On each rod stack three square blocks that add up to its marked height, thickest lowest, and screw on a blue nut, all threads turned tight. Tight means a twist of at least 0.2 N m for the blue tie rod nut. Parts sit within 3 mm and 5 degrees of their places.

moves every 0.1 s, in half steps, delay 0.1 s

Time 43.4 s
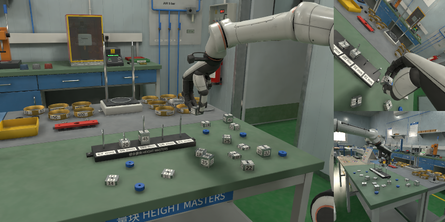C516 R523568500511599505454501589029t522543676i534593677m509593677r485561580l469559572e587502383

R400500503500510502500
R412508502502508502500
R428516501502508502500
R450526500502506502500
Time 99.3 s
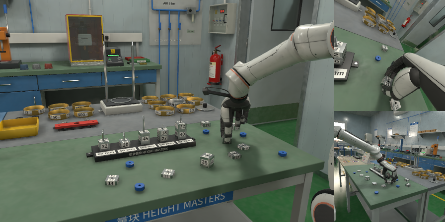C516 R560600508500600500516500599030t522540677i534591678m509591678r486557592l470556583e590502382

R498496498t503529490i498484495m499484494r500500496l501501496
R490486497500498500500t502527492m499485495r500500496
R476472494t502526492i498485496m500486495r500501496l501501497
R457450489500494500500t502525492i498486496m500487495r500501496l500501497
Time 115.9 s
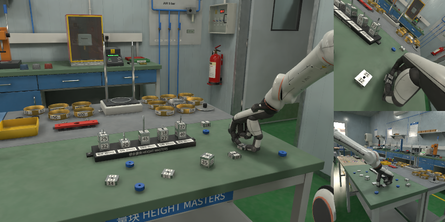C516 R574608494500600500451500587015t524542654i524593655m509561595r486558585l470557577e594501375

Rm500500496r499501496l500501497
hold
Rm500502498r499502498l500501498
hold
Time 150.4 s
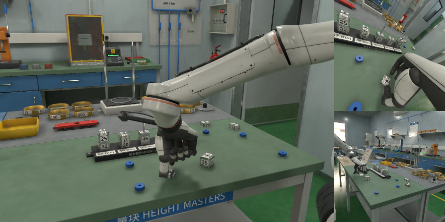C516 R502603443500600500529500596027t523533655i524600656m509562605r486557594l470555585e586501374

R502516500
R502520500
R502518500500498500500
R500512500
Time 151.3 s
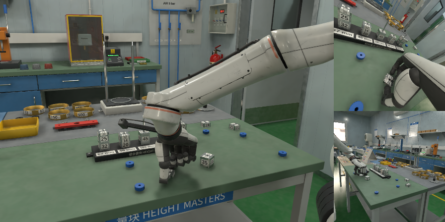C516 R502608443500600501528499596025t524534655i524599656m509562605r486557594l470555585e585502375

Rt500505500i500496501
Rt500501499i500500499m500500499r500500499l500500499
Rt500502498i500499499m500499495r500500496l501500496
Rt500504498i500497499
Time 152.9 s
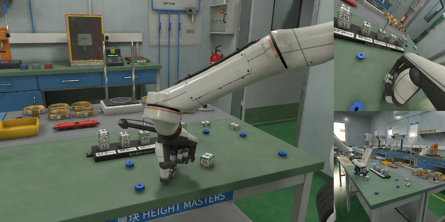C516 R502608443500600500528500596016t524542654i524593656m509563590r486560580l469559573e585502375

R499476514500496500500
R498466532500490500500
R498448552500484500500
R495434564500480500500
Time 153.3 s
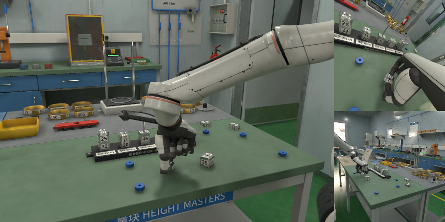C516 R501600450500600500521500598016t524542654i524593656m509564589r486561580l469560572e587501374

R495430570500478502500
R494432578500474502500
R496442584502472502500
R494456590502472502500
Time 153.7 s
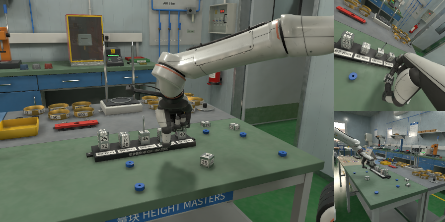C516 R500586467500600499501501600016t524542654i524593656m509564589r486561580l469560572e587501376

R493472596502470502500
R493486600502470502500
R493494598504470502500
R496500590504472502500
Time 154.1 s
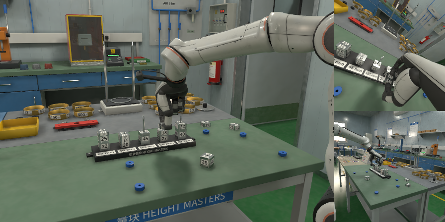C516 R498582488501600499478502598016t524542654i524593656m509564589r486561580l469560572e581503384

R496502578504476504500
R498506556504482504500
R499508536502488502500
R499508516502494502500
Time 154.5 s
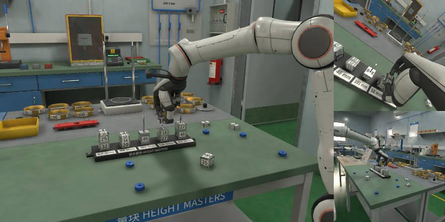C516 R497584501501600499464501593016t524542654i524593656m509564589r486561580l469560572e577505393

R500506504
hold
hold
hold
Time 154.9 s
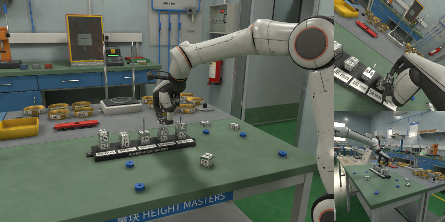C516 R497585502500600500463500593016t524542654i524593656m509564589r486561580l469560572e577505393

hold
R502498498
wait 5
R502496498
hold
hold
hold
R502498496
R504500496500500502500
R504500496
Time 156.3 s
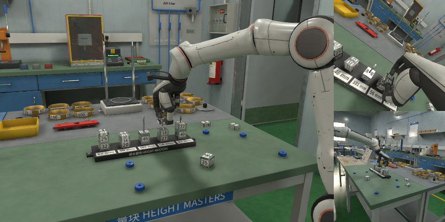C516 R497585502500600500463500593016t524542654i524593656m509564589r486561580l469560572e577505392

R504500496502500502500
hold
hold
hold
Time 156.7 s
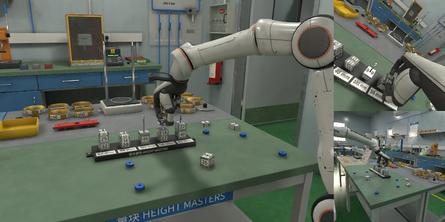C516 R497585501499600501463499593016t524542654i524593656m509564589r486561580l469560572e578505392

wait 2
R502498500500498500500t501511497i502489496m500499502r500499501l501499501
R502500500500496500500t502519493i503482492
R502504500t502523490i504478489
R502506500m500500499r500501499
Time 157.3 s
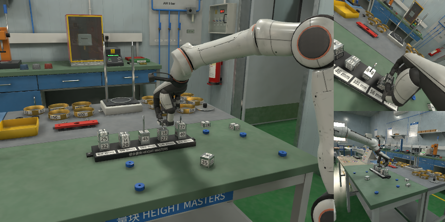C516 R497586501499600501462499592014t524542655i524593656m509563591r486560581l469559573e577505392

R502508500t502523490m500501499l500500499
R502508498
R502508498m500500499l500501499
R502508498
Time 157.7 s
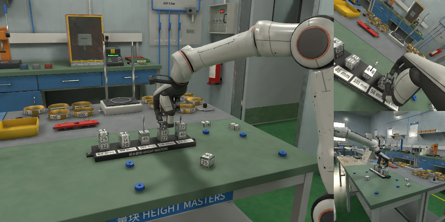C516 R497588501499600501462499592015t524543655i524593656m509564590r486561580l468559572e577505392

R502510498
R502512498t502517493i503483492
R502510500t500506498i501494498
R502506500t500499500i500501500
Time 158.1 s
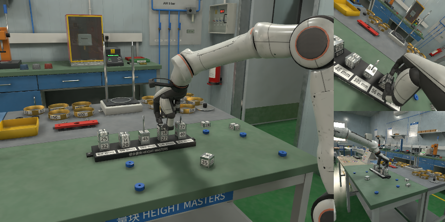C516 R497591501499600501462499592014t525542655i524593656m509564589r486561580l468560572e577505393

Rt500499500
Rt500498500i500502500
Rt500498500i500502500
Rt499493500i499506500m500500503r500499502l500499502
Rt499493500i499506500m500499508r500500505l501497504
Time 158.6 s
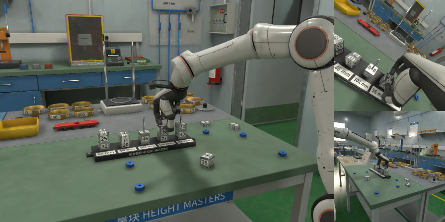C516 R497592501499600501462499592019t524539655i524596656m509564589r486561580l468560572e577505393

Ri499503500m500497510r500499506l501497508
Rm500498510r500499504l501499504
R502496498m500500508r500496506l501500502
R500486498r500497505l501500502
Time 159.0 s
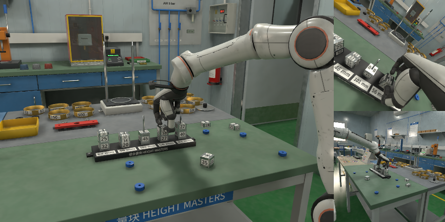C516 R497592501499600501462499592027t523533655i523600656m509561601r486559586l469557579e577505393

R500474498r500499506l500500504
R502460498m500500501r500500503l500500502
R502454498r500500503l500500502
R502458500l501500502
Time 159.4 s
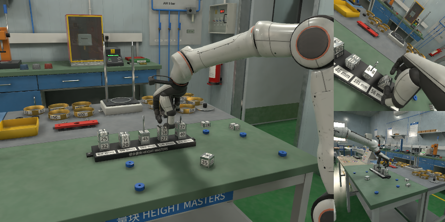C516 R497587501499600501462499592027t523533655i523600656m509562605r486557592l469557582e577505392

R502468500
R502482500l501499501
Rl500499501
hold
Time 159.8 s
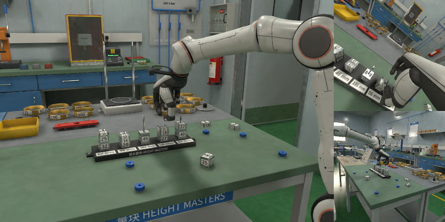C516 R497580501499600501462499592027t523533655i523600656m509562605r486557594l470556584e578505391

hold
R502498498i500500501
Rt500497505i500506508m499500506
Rt500485517i501521519m498507532l501500500
Rt502466521i506537520m498540562
Rt501460514i509538511m500575562
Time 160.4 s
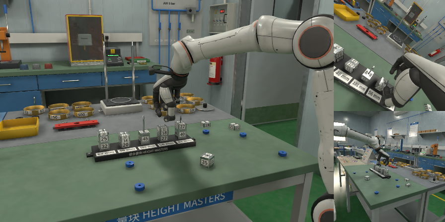C516 R497580501499600501462499592046t524523668i523616672m508564628r486557594l470556584e578505391

Rt499471503i508520502m502570535
Rt497487499i505506500m502547509
Rt497494498i502503499m501520500
Rt498497499i501503499
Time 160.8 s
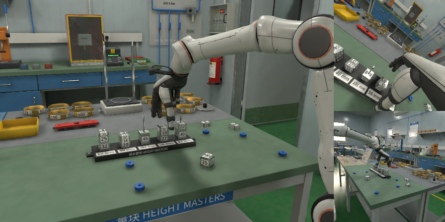C516 R497580501499600501462499592134t523487676i533646678m509640678r486557594l470556584e578505391

hold
hold
hold
hold
R506498502t500511502i500491501m500495500
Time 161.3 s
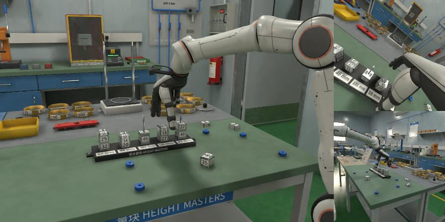C516 R497580501499600501462499592136t521484675i534649677m509649678r486557594l470556584e578505391

R510496507t500517502i500485501m500489500
R515494513t500516501i500486501m500488500
R521492520t500510500i500488500m500488500
R528492528t500510500i500488500m500488500
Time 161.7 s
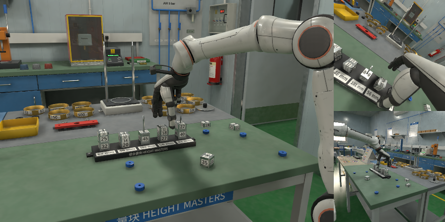C516 R499580503499600501462499592115t521500677i534634678m509639678r486557594l470556584e578505392

R532490534t500512500i500489500m500488500
R539492543t500511500i500489500m500488500
R543492547500502500500t500509500i500489500m500488500
R545494547t500509500i500489500m500488500
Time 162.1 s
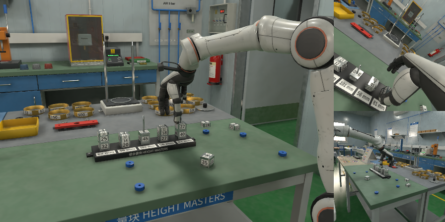C516 R507578512499600500462499592084t521515677i533618678m509622678r486557594l470556584e578506397

R545496547t500509500i500488500m500488500
R545498547500502500500t500502500i500494500m500488500
R545496549t500497500i500494500m500495500
R545498549i500496500m500495500
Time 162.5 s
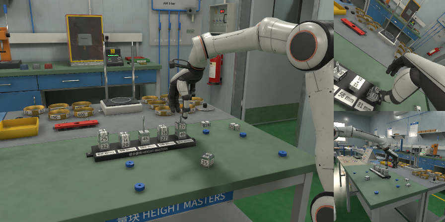C516 R516578523499600500463500593063t521522677i533606678m509606678r486557594l470556584e579508402

R545498549t500505499m500499499r500500499
R547500547t501521498i499493499m500493498r500501496l500500497
R545498547502502500500t500505500i500500499m500498500r499500500l500500501
R545498549t500503500i500501500r500500501l500500501
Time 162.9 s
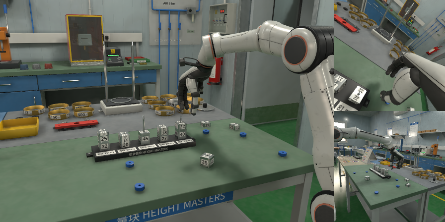C516 R524578532499600499463500593055t521526676i533601678m509603677r486557593l470556584e579510408

R545498549t500503500i501500500m500499500
R545502547t501519497i500492499m500493498r500501497l500501497
R543504545500502500500t500501500i500501500m500501500r499500500l501500500
R543512545t499496501r500500501
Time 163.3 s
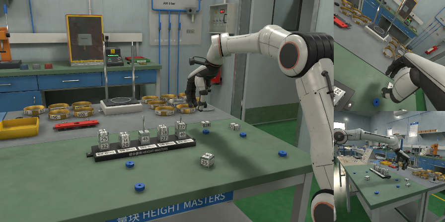C516 R534578543499600500464500593042t522535676i534598677m509599677r486557593l470556584e580514415

R539520543l500499502
R532530534
R528538528t500499500
R521544520502502500500
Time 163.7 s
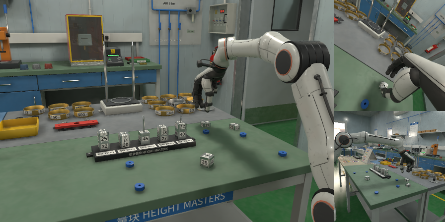C516 R543584553500600499464501593049t521531677i533602678m509602677r486557594l469555585e582520424

R513544513
R508538507
R504528502
R502520498
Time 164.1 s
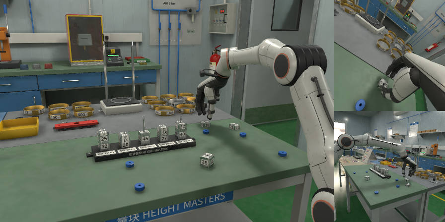C516 R545593556500600499465500594050t521531677i533602678m509602677r486557594l469555585e582521426

R500512498
R500502498
hold
hold
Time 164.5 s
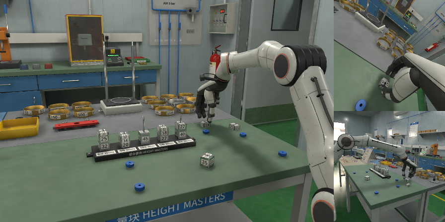C516 R545595556500600500465500594050t521531677i533602678m509602677r486557594l469555585e582521426

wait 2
R502504498
R502510498
R502518498
R502522498t500503500i500498500m500498500
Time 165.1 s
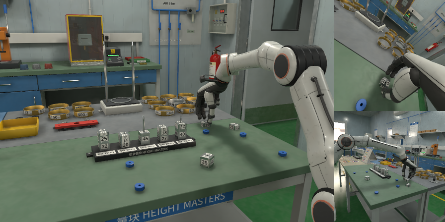C516 R546598556500600500465500594050t521531677i533602678m509602677r486557594l469555585e582521426

R502520498t500509500i500493500m500493500
R502512498t500512500i500489500m500489500
R500504498t500503500i500499500m500499500
R500500498t501514496i499494498m500494498r500500497l501501498
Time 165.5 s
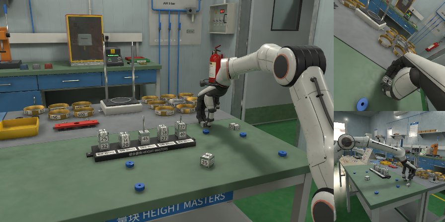C516 R546601556500600500465500594033t521540677i534594678m509594678r486557594l469555585e582521427

Rt503527491i498488496m500488495r500500496l501501496
Rt504537487i498481495m499482494r500500496
Rt504534488r500500496l501501496
Rm499483494r500500496l501501497
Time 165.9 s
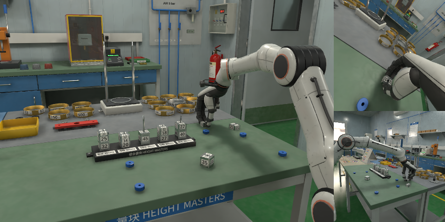C516 R546601556500600500465500594029t521543676i533593677m509593677r486557590l470556581e582521427

R500496498t504534487r500500496l501501497
R495488490t504535487r500501496l500501497
R487476479r499501496l500501497
R478452464t503534487r499501496l500501497
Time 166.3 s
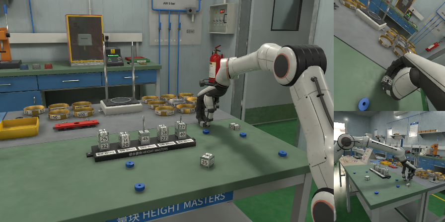C516 R544599554499600500465500594029t521543676i533593678m509593677r486558584l470558576e582520425

R469434450t503533488m499484494r499501496l500501497
R462424441500498498500t503532489i498483495l500501497
R458424437
R457424435t503530489i498484495m500485494r500502499
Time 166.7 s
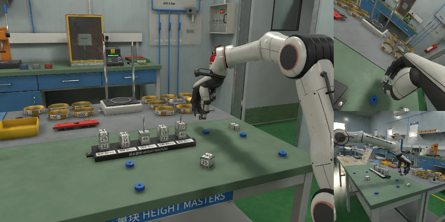C516 R536585542500600501465499594029t521543676i533593678m508593677r486559580l469559573e581513414

R459428433
R455436429r500502499
R449448422t503530490
R448468418498498500500
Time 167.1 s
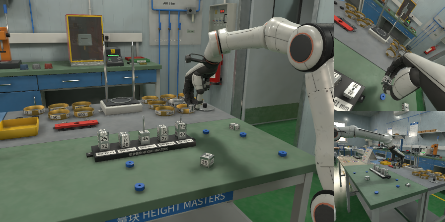C516 R528573529500600501465499594029t521543676i533593678m509593677r486560579l469559572e581508405

R448484418
R453494426
R462500439
R475506460
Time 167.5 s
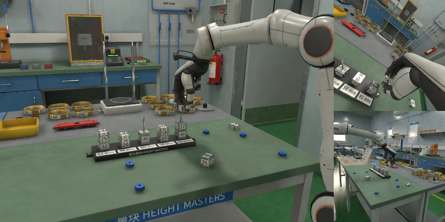C516 R517570513500600501464499593029t521543676i533593677m509593677r486561579l469559572e582505393

R486508475
R495506488
R500502496
hold
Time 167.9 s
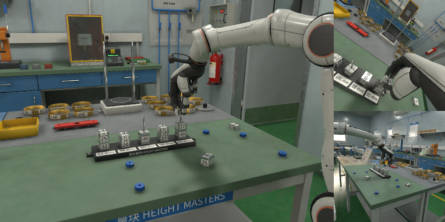C516 R514572508500600500464500593029t521543676i533593677m509593677r486561579l469559572e583504390

hold
hold
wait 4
R502500498500498500500
R502502496500496500500
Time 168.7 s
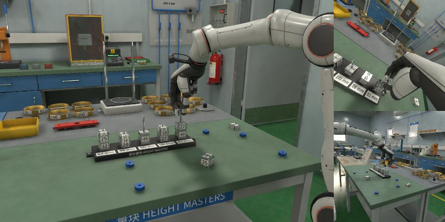C516 R514572508500600500463500593029t521543676i533593677m509593677r486561579l469559572e583504390

R504502496502496502500
R504502496
R504504498
R502506498500498500500
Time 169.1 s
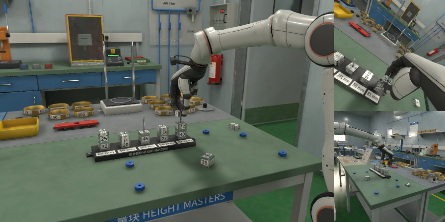C516 R514574508499600501462499592029t521543676i533593677m509593677r486561579l469559572e583504390

R502508498
R502508498
R502508498
R502510498
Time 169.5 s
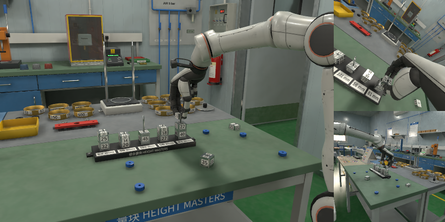C516 R514576508499600500461499592029t521543676i533593677m509593677r486561579l469559572e583504390

R502514498
R502518500t502522493i499488497m499489496
R502518498t501508498i500496499m500496499
R502512498t500499500i500501500m500501500
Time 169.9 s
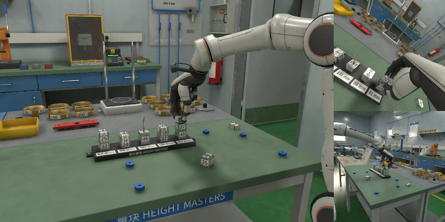C516 R514580508499600500461499592029t521543676i534593678m509593677r486561579l469559572e583504390

Rt500499500i500501500m500501500
R500502498t500499500i500502500m500502500
Rt500499500i500502500m500502500
Rt500493500i500506500m500506500r500499502l500499502
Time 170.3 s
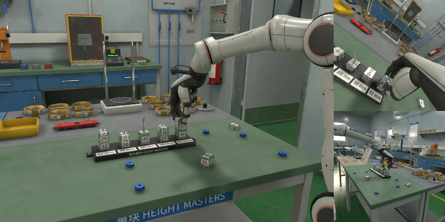C516 R514581508499600501461499592034t521540676i534595678m509596678r486561579l469559572e583504390

Rt500489500i500507500m500507500r500496504
Rt500492500i500504500m500504500r500498508l501497507
Rm500502500r500499506l501498504
R502496500r500500504l501498507
